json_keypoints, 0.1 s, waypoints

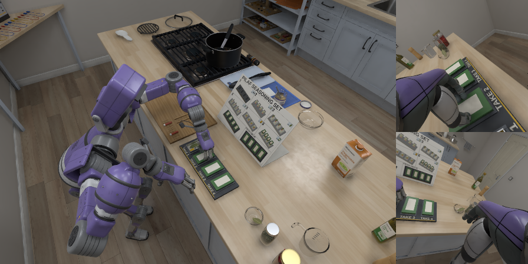R 413 -270 1170, 0 0 -100, 100 0 0, 96, tips 15 -12 123, 21 106 124, 4 106 125, -13 107 122. L 508 21 958, -1 0 -100, -54 84 0, 29, tips 15 -26 124, 23 -69 125, 6 -70 125, -10 -40 66. Base. Camera 519 -694 1953, -4 65 -75, 100 5 0
{"right": {"points": [412.5, -270.0, 1290.5, 354.8, -270.1, 1170.4, 470.8, -270.2, 1170.6], "thumb": [14.9, -12.0, 123.1], "index": [21.1, 105.6, 124.2], "middle": [3.9, 106.3, 125.3], "ring": [-12.5, 106.7, 121.6]}, "left": {"points": [509.1, 20.8, 1078.4, 495.3, 41.1, 958.4, 521.6, 0.3, 958.3], "thumb": [15.0, -25.6, 124.2], "index": [23.3, -68.6, 125.3], "middle": [6.4, -69.6, 125.1], "ring": [-9.9, -40.3, 65.8]}, "base": [0.0, 0.0, 0.000]}

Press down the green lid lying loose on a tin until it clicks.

{"right": {"points": [414.0, -270.1, 1290.2, 356.1, -270.2, 1170.1, 472.1, -270.3, 1170.2]}, "left": {"points": [508.1, 22.5, 1080.3, 492.3, 47.3, 960.2, 524.5, -2.6, 960.4], "thumb": [15.0, -19.1, 125.1], "index": [23.3, -75.2, 126.1], "middle": [6.4, -75.1, 126.0], "ring": [-10.2, -40.3, 65.4]}, "base": [0.2, 0.4, 0.000]}
